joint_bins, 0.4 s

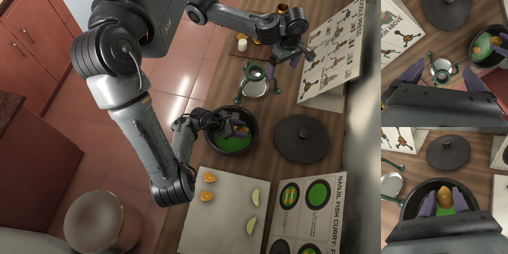R joints 29 32 -119 98 51 -46 -130, 293 -59 114, 65 28 -71, 40 -92 0, 39. L joints -1 6 -22 110 40 -107 118, 390 157 242, 0 -12 -99, -72 -69 8, 94. Torso joints 677. Base. Camera 337 -529 1120, -22 39 -90, 95 28 -11

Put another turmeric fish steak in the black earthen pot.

116 115 133 86 112 148 153 97 128 128 128 128 128 128 128 255 128 128 128 128
